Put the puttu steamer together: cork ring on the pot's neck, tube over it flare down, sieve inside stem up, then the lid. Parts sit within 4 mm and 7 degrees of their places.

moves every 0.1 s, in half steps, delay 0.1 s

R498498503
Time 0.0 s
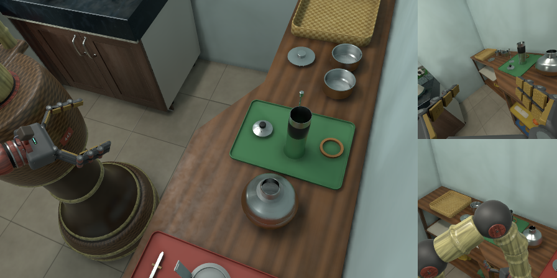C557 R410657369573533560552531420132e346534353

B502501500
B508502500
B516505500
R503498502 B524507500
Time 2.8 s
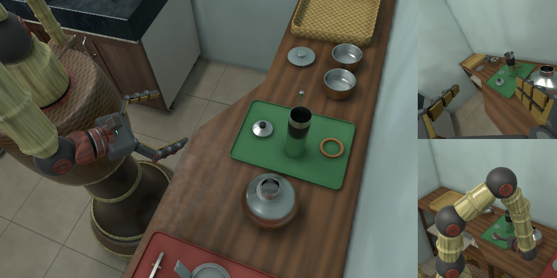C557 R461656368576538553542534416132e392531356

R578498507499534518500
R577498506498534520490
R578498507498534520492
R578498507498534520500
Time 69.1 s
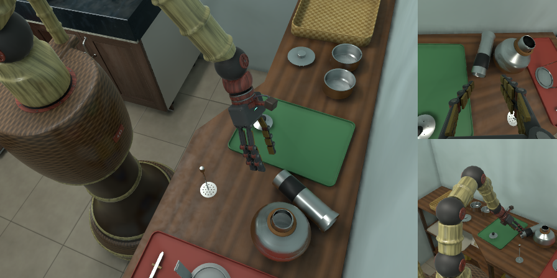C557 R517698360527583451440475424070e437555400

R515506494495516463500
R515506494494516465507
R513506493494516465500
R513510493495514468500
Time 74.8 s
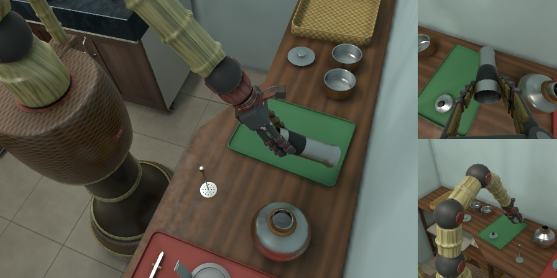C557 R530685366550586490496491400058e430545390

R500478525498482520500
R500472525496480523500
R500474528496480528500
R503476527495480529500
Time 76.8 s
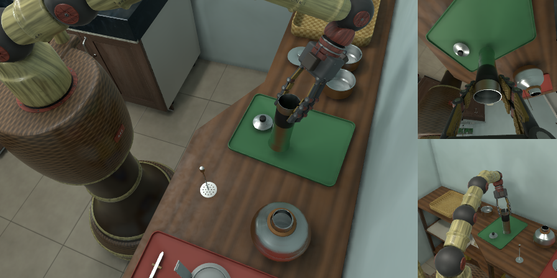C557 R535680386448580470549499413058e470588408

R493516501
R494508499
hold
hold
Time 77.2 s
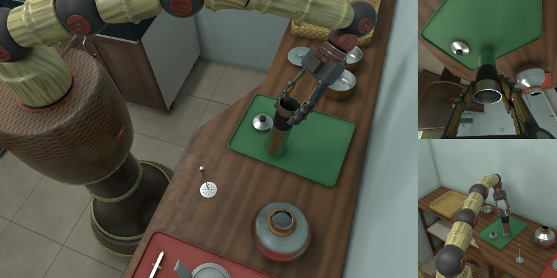C557 R535683387443575466550499413058e472598409

hold
hold
R496498500508498491500
R496498500516498479500
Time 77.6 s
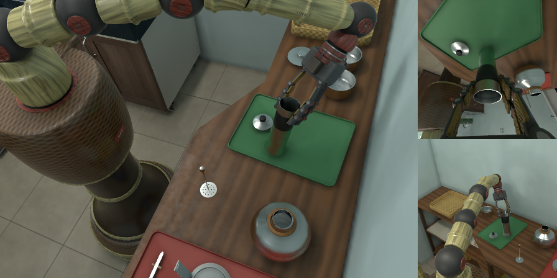C557 R535684387444576467550499413058e473599409

R494494499519500474500
R494496499518502476500
R497502501512500486500
R500504500505500496500
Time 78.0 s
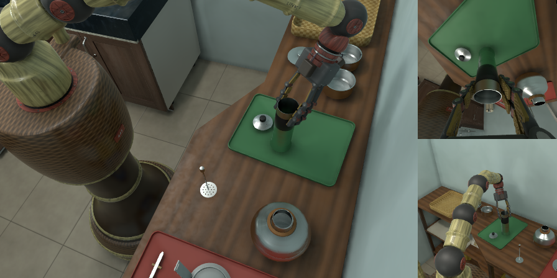C557 R535684387457587476550501414058e468580406

R499508502
R498504499
R494500499
R494494499
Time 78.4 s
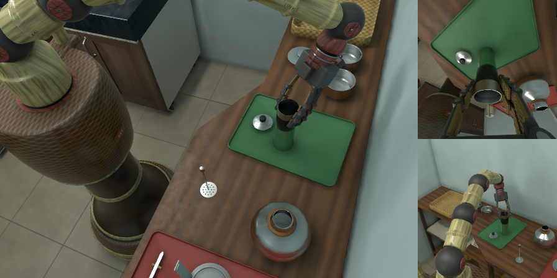C557 R535686387458588478550502414058e468580406

R495494497
hold
hold
hold
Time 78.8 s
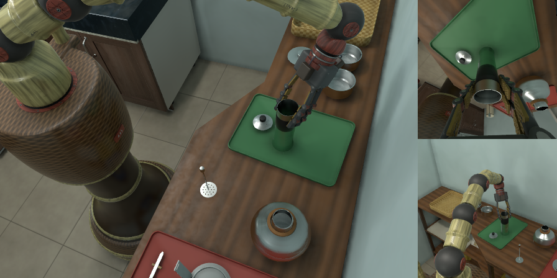C557 R535686387458588478550502414058e468580405

R496494500
R496496500501500498524
hold
hold
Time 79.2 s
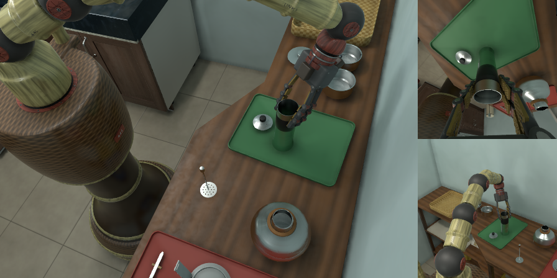C557 R535686387458588478550502414058e468580405

R497494498
hold
R497496498
hold
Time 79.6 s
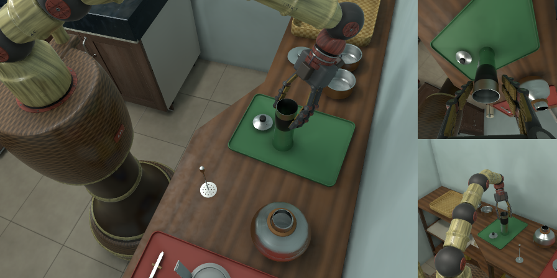C557 R535686387459588478550502414078e467579405

hold
R497490498
R498476499
R500452500
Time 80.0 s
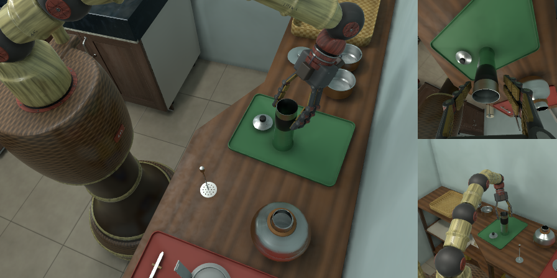C557 R535686387459588478550502414082e467579405

R499426502
R500410500
R499408493
R497422477500504496500
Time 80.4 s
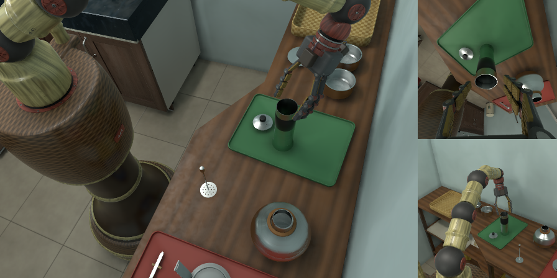C557 R536673387459588478551502414082e465572405

R490448456502512485500
R484474434505520475497
R480490420505522471500
R479496415506522469500
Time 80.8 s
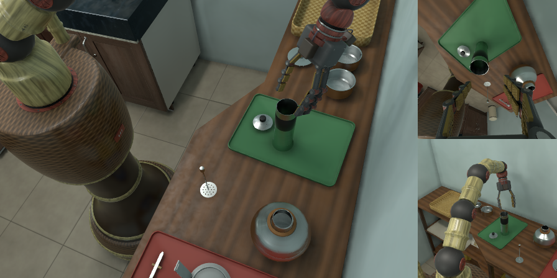C557 R535662379466592482544498410082e459560400

R480498413504522468496
R482500414504522468500
R481502416503522470497
R482504414506522469497
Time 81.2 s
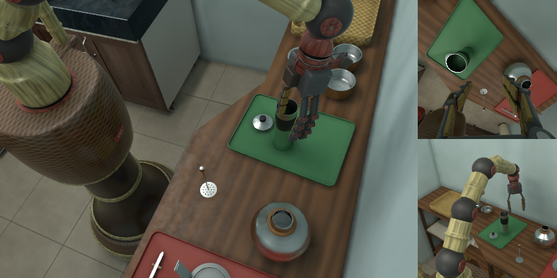C557 R531662361485598489528494404078e448547389

R480506413506522469500
R481508411503522470500
R482510414503522470500
R483514415504522468497
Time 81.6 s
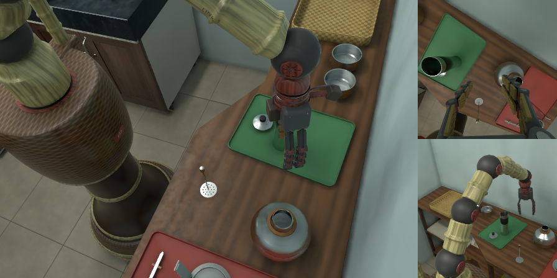C557 R528664344505600493511493401075e439541380

R483516415504522468500
R483516415503522470500
R484518418505524471500
R484524427504522472500
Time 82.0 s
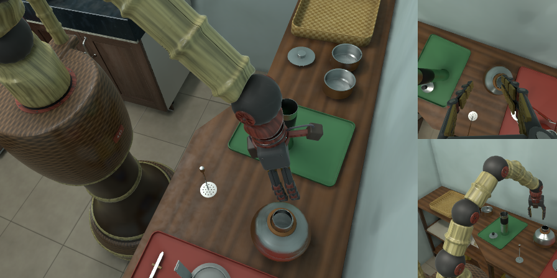C557 R524668326526596494494495400072e432539370

R487536442503516479500
R490542465501508487500
R496540486
R498528499
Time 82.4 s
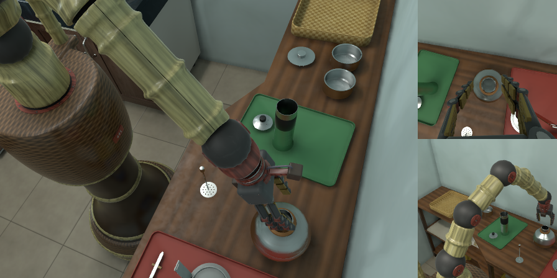C557 R522674314539592493482500402072e429542362

R498514503
hold
hold
hold
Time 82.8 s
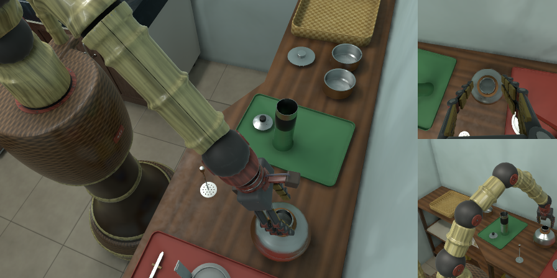C557 R522680313540591492481500402072e430545361

hold
R501498503
R500498504
hold
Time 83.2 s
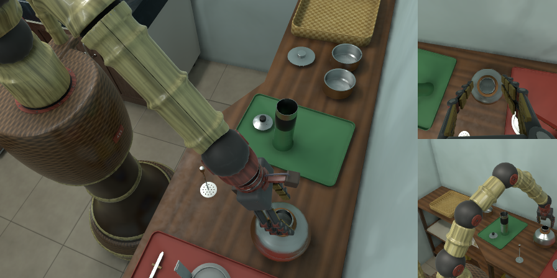C557 R522680313540591492481500402072e430545361

hold
hold
R496506503501500498494
R495518502501500498490
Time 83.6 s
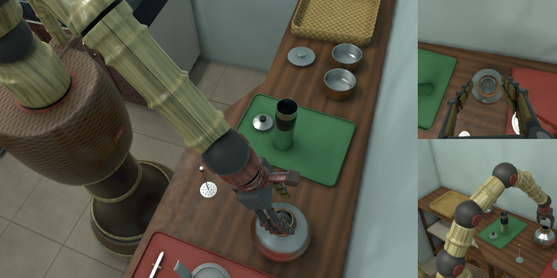C557 R522680313540591492481500402072e430545361

R495526502
R495526502500500500487
R496524503
R496520503
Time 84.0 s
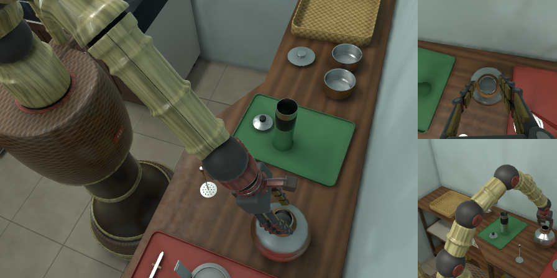C557 R522686313541591493481500402059e432548360

hold
R497500501
R499496502
R498498503500500500481
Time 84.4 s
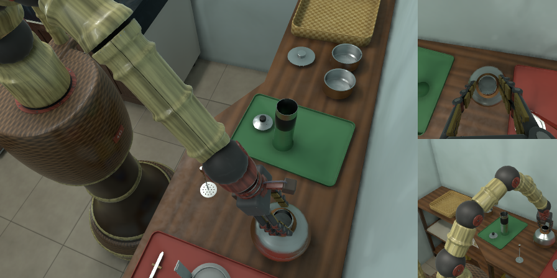C557 R522688313541591493481500402059e432549360

hold
R497496501
hold
hold
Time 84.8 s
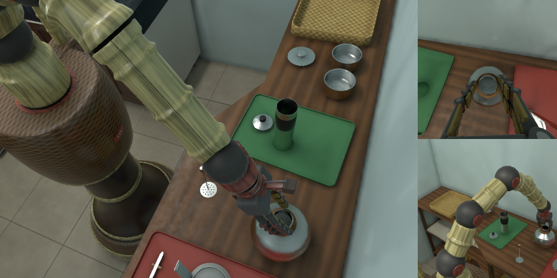C557 R522688313541591493481500402052e433550360

hold
hold
hold
hold
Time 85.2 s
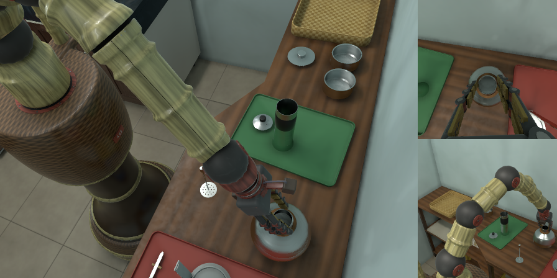C557 R522688313541591492481500402051e432550360

hold
R498486503
R496478507
R494474522
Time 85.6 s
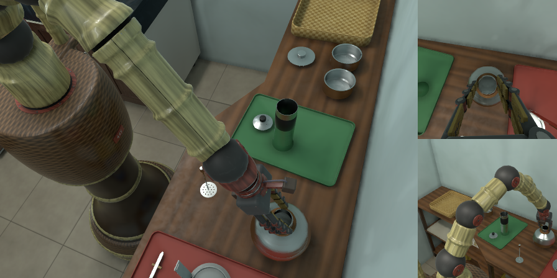C557 R521688313540591492481500402050e432549360

R488480537
R485488551
R485488556
R485492560503500499500
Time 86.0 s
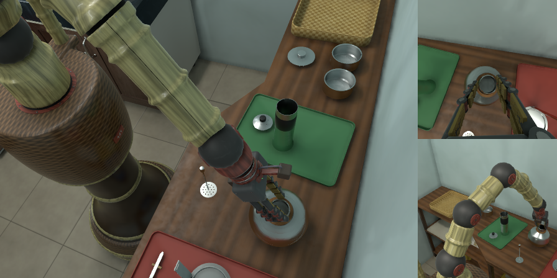C557 R520685321541591492481499402040e431545364

R486502554
R490504534
hold
R497496501
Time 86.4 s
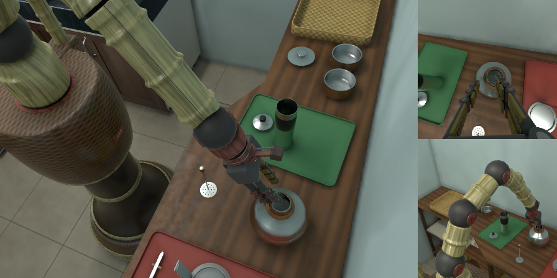C557 R518685330541591492481500402040e430542369

hold
R497496501500500500522
R497488501
R497476501500500500530
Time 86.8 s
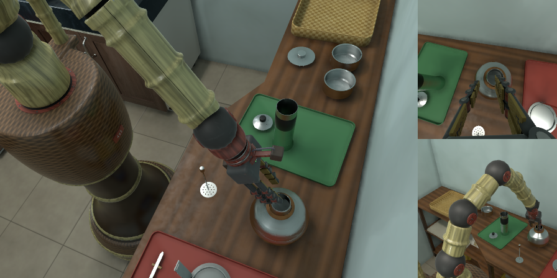C557 R518685330541591493481500402040e430542369

R499472497499494502500
R500478496500486504500
R503490490501478507500
R507494488500470509500
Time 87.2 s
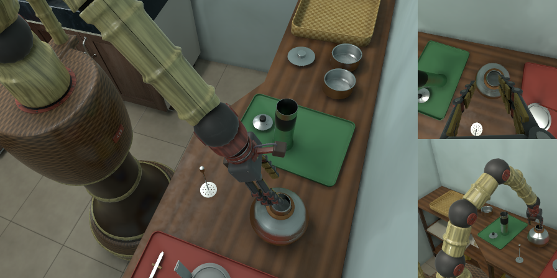C557 R518681329539592495487500401063e429540369

R507498488499466511500
R507496488499466511500
R505498487498466512500
R505498487498466512500
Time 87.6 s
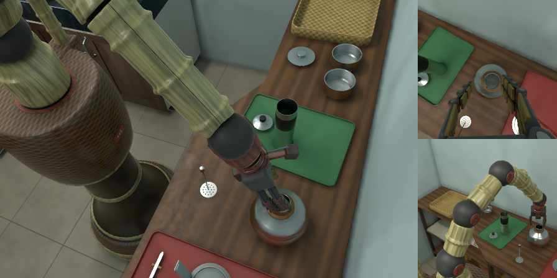C557 R520681326533594502508499400070e431543365

R506498490499466511500
R505500491499468511497
R505506491498476508500
R503514495500486504494
